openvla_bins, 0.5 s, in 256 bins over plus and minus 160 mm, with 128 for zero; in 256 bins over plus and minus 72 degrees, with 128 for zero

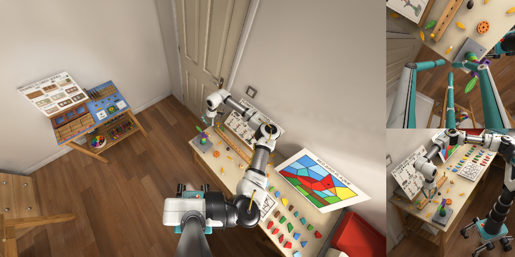R 135 -44 1070, 2 46 89, -71 63 -31, 26, tips 0 -24 199, 8 5 197, -21 12 200. Base. Camera 1155, 0 -49 -87

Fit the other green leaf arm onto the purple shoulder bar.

201 116 200 143 138 174 38 128 128 128 128 128 128 128 128 128 128 128 128
